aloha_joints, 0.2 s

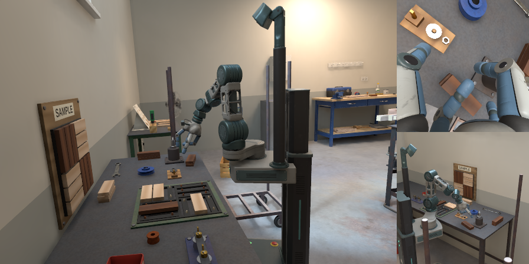R joints -57 115 -4 135 -31 34 43, 433 -30 113, 45 8 -89, 17 -99 -1, 156, tips 0 -87 158, 41 0 158, 0 87 158, 13 0 136. Torso joints 543. Base. Camera 98 1352 467, 18 -97 -19, -98 -17 -6
[-0.998, 2.009, -0.068, 2.351, -0.541, 0.599, 0.756, 0.97, 0.000, -0.087, 0.158, 0.041, 0.000, 0.158, 0.000, 0.087, 0.158, 0.013, 0.000, 0.136, 0.543, 0.000, 0.000, 0.000]

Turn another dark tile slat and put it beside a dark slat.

[-0.936, 2.051, 0.012, 2.374, -0.506, 0.513, 0.673, 0.97, 0.000, -0.087, 0.158, 0.041, 0.000, 0.158, 0.000, 0.087, 0.158, 0.013, 0.000, 0.136, 0.543, 0.000, 0.000, 0.000]
